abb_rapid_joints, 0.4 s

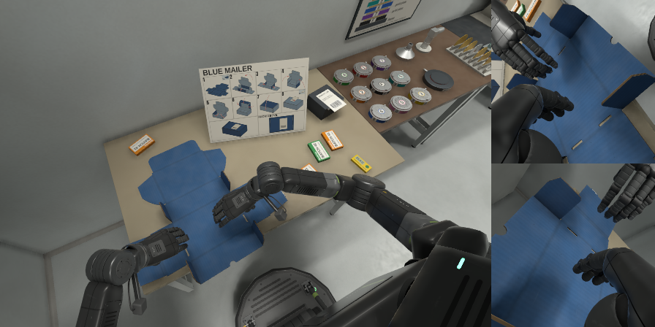R joints 50 16 -60 98 62 -70 -30, 413 72 71, 12 2 -99, -2 100 2, 96, tips 15 -19 119, 21 104 124, 4 103 125, -13 105 122, -28 104 102. L joints 22 66 -20 115 89 -73 -62, 390 307 111, 23 13 -97, -6 99 12, 96, tips 15 20 119, 21 -103 125, 4 -104 125, -13 -106 121, -28 -104 102. Torso joints 278. Base. Camera 157 176 885, 45 -24 -86, -45 -89 1
T_ROB_R: MoveAbsJ [50.0,15.8,-59.5,97.9,61.5,-70.5,-29.7], vmax, fine, tool0;
T_ROB_R: g_MoveTo 96.0;
T_ROB_R: Set_thumb [15.0,-19.5,118.6];
T_ROB_R: Set_index [21.3,104.2,124.4];
T_ROB_R: Set_middle [3.7,102.8,124.9];
T_ROB_R: Set_ring [-12.5,104.8,121.6];
T_ROB_R: Set_little [-28.2,104.2,102.3];
T_ROB_L: MoveAbsJ [22.4,66.4,-20.4,114.6,88.6,-73.2,-62.1], vmax, fine, tool0;
T_ROB_L: g_MoveTo 96.0;
T_ROB_L: Set_thumb [14.8,19.7,119.0];
T_ROB_L: Set_index [21.2,-102.8,125.1];
T_ROB_L: Set_middle [4.1,-104.4,125.2];
T_ROB_L: Set_ring [-12.6,-105.8,121.2];
T_ROB_L: Set_little [-28.1,-103.8,102.4];
Set_torso [278.3];
Set_base [0.0,0.0,0.0];

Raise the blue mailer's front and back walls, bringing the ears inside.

T_ROB_R: MoveAbsJ [48.3,21.2,-61.3,113.9,49.2,-69.8,-24.7], vmax, fine, tool0;
T_ROB_R: g_MoveTo 78.6;
T_ROB_R: Set_thumb [14.9,-6.0,123.9];
T_ROB_R: Set_index [21.3,85.7,125.5];
T_ROB_R: Set_middle [3.7,83.5,125.1];
T_ROB_R: Set_ring [-12.5,84.1,121.7];
T_ROB_R: Set_little [-28.2,97.8,106.4];
T_ROB_L: MoveAbsJ [38.2,53.9,-27.7,97.8,88.7,-85.5,-62.9], vmax, fine, tool0;
T_ROB_L: g_MoveTo 76.2;
T_ROB_L: Set_thumb [14.8,3.9,124.3];
T_ROB_L: Set_index [20.7,-83.4,125.4];
T_ROB_L: Set_middle [4.2,-84.5,125.3];
T_ROB_L: Set_ring [-12.5,-86.6,121.7];
T_ROB_L: Set_little [-28.2,-98.6,105.9];
Set_base [0.1,0.0,0.0];
